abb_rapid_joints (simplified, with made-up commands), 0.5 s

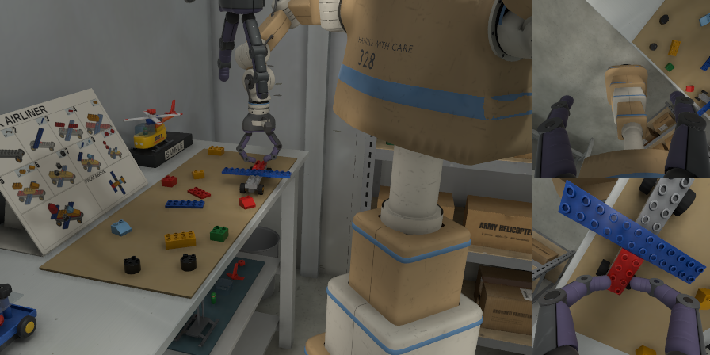R joints 82 100 -120 126 -56 -20 118, 140 -485 854, 0 1 -100, 99 -15 0, 22, tips 0 -21 130, 0 18 131. L joints 143 -13 -133 71 -51 65 -92, 407 45 1195, 0 0 -100, 0 -100 0, 126, tips 0 75 146, 0 -74 147. Torso joints 567. Base. Camera 684 723 1326, -40 -84 -36, -91 42 0
T_ROB_R: MoveAbsJ [81.6,100.1,-119.8,125.9,-56.0,-19.9,117.6], v10, fine, tool0;
T_ROB_R: g_MoveTo 22.3;
T_ROB_R: Set_thumb [0.0,-20.6,129.9];
T_ROB_R: Set_index [0.0,18.3,130.5];
T_ROB_L: MoveAbsJ [142.7,-13.3,-133.0,70.8,-50.6,65.1,-92.4], v10, fine, tool0;
T_ROB_L: g_MoveTo 126.1;
T_ROB_L: Set_thumb [0.0,74.6,146.0];
T_ROB_L: Set_index [0.0,-74.1,146.5];
Set_torso [566.6];
Set_base [0.0,0.0,0.0];

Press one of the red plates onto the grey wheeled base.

T_ROB_R: MoveAbsJ [79.3,98.8,-119.7,125.6,-53.8,-20.8,99.9], v20, fine, tool0;
T_ROB_R: g_MoveTo 7.4;
T_ROB_R: Set_thumb [0.0,-13.8,129.9];
T_ROB_R: Set_index [0.0,9.0,130.6];
Set_base [0.2,-0.1,0.0];
